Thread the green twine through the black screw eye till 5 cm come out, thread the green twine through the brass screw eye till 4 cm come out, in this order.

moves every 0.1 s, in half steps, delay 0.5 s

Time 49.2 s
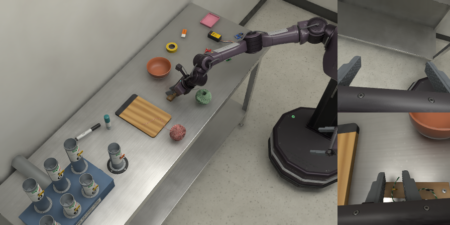C556 R494905559438575523551516585028e596859597 L654891476435564541547491588110e771862461

hold
R504496500500500500497
R504498500
R504498500500500500497
hold
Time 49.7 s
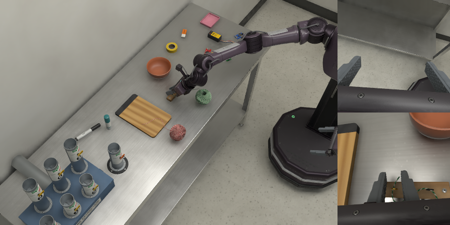C556 R494905559438575524551515585021e596859596 L654891476435564541547491588110e771862461

R504496502498500501497
hold
R504498502500500500497
R504498500
R504496500500500500497
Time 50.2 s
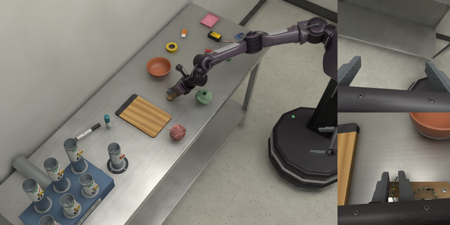C556 R494905558438575524551515585015e596859596 L654891476435564541547491588110e771862461

hold
hold
hold
hold
hold
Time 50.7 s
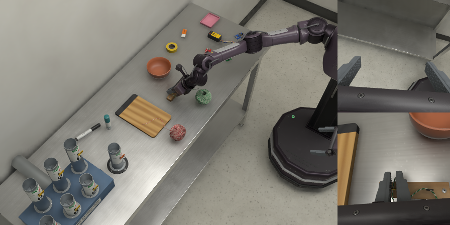C556 R494905559438575523551515585001e596859596 L654891476435564541547491588110e771862461

R496498509499498503500
R487498517499496505500
R483500522498496508500
R482502525498496508500
R485504521499496505500
R489504516499496505529
R495502510
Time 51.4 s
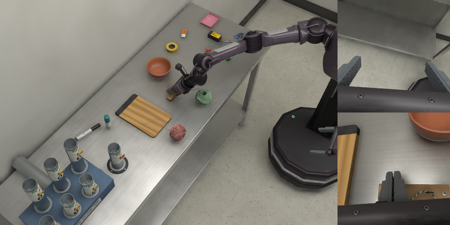C556 R492905560436574522549517585001e595859599 L654891476435564541547491588110e771862461

hold
hold
hold
hold
hold
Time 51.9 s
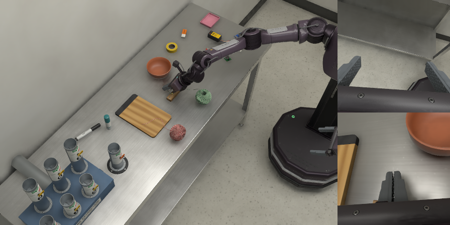C556 R487907565432570519545520587001e596860604 L654891476435564541547491588110e771862461

hold
hold
hold
R506484499
R508470498
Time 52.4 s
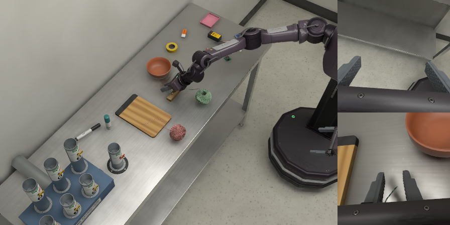C556 R487907565432570519545521587030e596860604 L654891476435564541547491588110e771862461

R510456497
R516446492502500499540
R528444481504500495500
R541448468508500490500
R551454460513500487500
R555458455515500486500
R552462459513500487500
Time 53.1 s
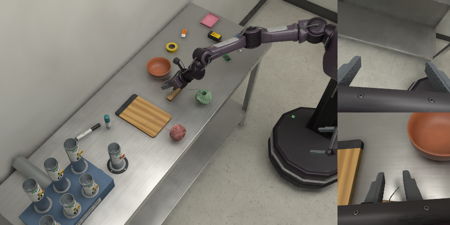C556 R489898564432570519545520587030e595857604 L654891476435564541547491588110e771862461

R545468466512500488500
R533478478508500490500
R524486485
R513492494
R507496500502500499500
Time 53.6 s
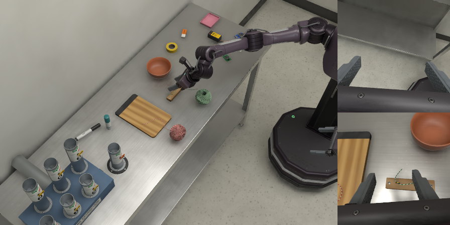C556 R501886553439575527546506588070e595852591 L654891476435564541547491588110e771862461

R505498501
hold
hold
hold
hold
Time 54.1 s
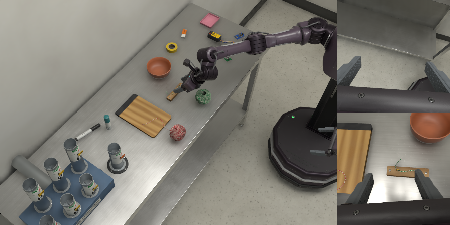C556 R505883550443576530546500589070e596849585 L654890476435564541547491588110e771862461

hold
hold
hold
hold
hold
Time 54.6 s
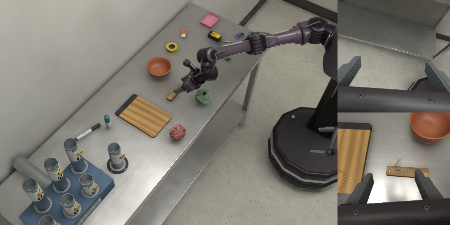C556 R506883550443576530546500589070e596849584 L654891476435564541547491588110e771862461

hold
hold
hold
hold
hold
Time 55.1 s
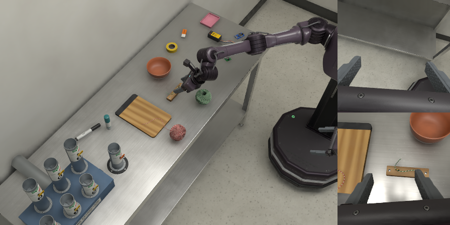C556 R506883550443576530546500589070e596849584 L654891476435564541547491588110e771862461

done
